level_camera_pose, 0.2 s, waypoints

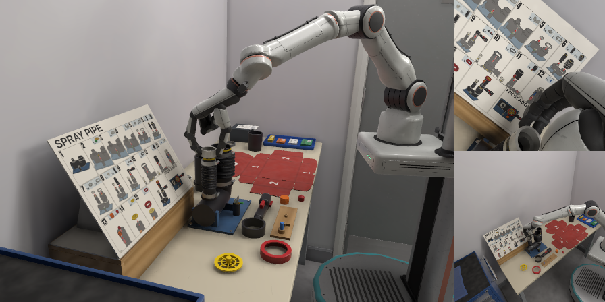R -51 340 1024, 1 100 -2, -98 1 22, 38, tips 21 36 177, 33 94 178, 9 96 177, -14 60 80, -31 59 72. Base. Camera 586, 0 32 95, 100 -1 0
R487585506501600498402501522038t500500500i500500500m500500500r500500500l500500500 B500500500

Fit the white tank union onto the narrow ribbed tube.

R487586506501600498402502522023t505544484i497478493m499480493l501500500
